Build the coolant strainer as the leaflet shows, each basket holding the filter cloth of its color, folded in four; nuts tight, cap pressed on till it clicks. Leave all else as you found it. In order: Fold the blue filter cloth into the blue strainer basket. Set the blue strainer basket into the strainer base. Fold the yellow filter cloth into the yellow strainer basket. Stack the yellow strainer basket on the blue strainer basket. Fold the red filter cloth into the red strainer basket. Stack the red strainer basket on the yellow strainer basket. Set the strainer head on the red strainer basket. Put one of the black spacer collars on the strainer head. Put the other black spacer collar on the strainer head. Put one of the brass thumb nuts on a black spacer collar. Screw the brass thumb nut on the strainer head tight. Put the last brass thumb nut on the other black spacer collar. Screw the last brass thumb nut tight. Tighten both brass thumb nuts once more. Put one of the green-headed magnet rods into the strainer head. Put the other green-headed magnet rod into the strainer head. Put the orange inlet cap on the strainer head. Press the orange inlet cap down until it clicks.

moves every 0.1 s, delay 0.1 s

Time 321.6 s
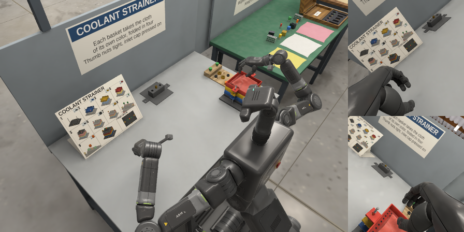C548 R605737550469595509416468545034t514523624i521571625m504571625r487572621l472574609e687744492 L469754416507600506561500421028t515475624i524432625m506431625r490460566l478461559e478734320

R466498507501502500500t501497500i500502500m500502500r500502500l500502500e491482517
R465499507501503500500t500495500i500505500m500505500r500505500l500504500
R464500506501503500500t500498500i500502500m500502500r500502500l500502500
R463502506501503500500t500495500i500505500m500505500r500505500l500505500
R462503506501503500500t500498500i500502500m500502500r500502500l500502500
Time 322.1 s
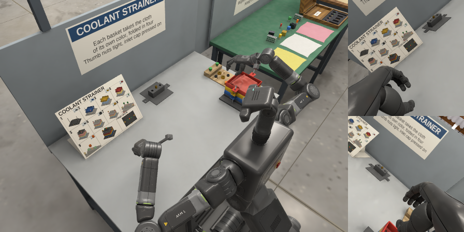C548 R588737553470595512418468548044t515518624i521576625m504576625r487577621l472579609e683734500 L469754416507600506561500421028t515475624i524432625m506431625r490460566l478461559e478734320

R460503505501503500500t500495500i500505500m500505500r500505500l500505500
R458503505501503500500t500498500i500502500m500502500r500502500l500502500
R457504504501503500500t500495500i500505500m500505500r500505500l500505500
R456504504501503500500t500498500i500502500m500502500r500502500l500501500
R456505503501503500500t500494500i500505500m500506500r500506500l500505500
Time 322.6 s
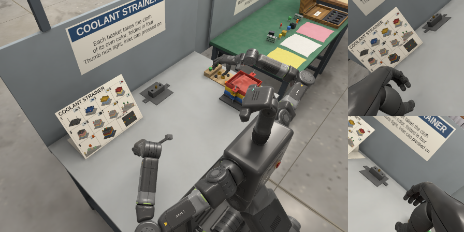C548 R568739556471595514420468551054t515512624i521582625m504582625r487582622l472585609e674720509 L469754416507600506561500421028t515475624i524432625m506431625r490460566l478461559e478734320

R456506502501503500500t500498500i500501500m500502500r500502500l500501500
R456507502501503500500t500494500i500506500m500506500r500506500l500506499e464472516
R455506502501503500500t500498500i500502500m500501500r500501500l501501500
R455506502501503500500t500493500i500507500m500506500r500506500l501503500
R456507501501503500500t500498500i500502500m500502500r500502500l501499501
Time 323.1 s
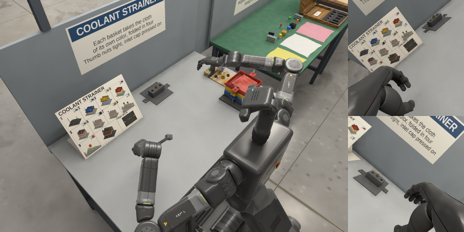C548 R546742558472595517423468555065t515507624i521587625m504587626r487588622l472590609e657706518 L469754416507600506561500421028t515475624i524432625m506431625r490460566l478461559e478734320

R456507501501503500500t500495500i500504500m500504500r500504500l500504499
R457507501500503500500
R456508499500503500500r500502500e453488506
R456509498
R457509497501502500500
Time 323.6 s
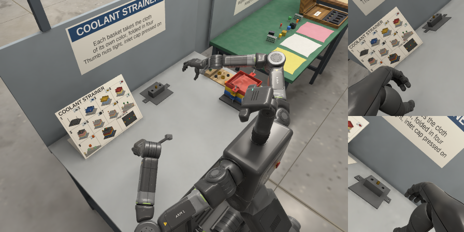C548 R524747558474595518425468559074t515502624i521591625m504591626r487592622l473593608e635700523 L469754417507600506561500421028t515475624i524432625m506431625r490460566l478461559e478734320

R458510497
R459510496500502500500
R460510497500502500500
R462511497
R465511498501502500500e460504493
